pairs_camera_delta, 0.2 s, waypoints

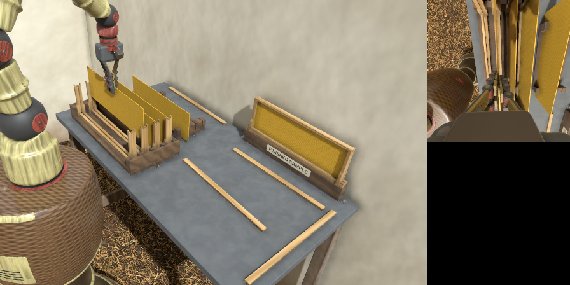R -398 -217 1393, -8 82 57, 74 -33 58, 2. Base. Camera 895, 8 -81 -58

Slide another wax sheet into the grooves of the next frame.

position x=-2 y=+25 z=+18 rotation rx=+0.2 ry=+0.0 rz=+0.0 grip=-2 | base forward=+0 left=+0 turn_left=+0.0
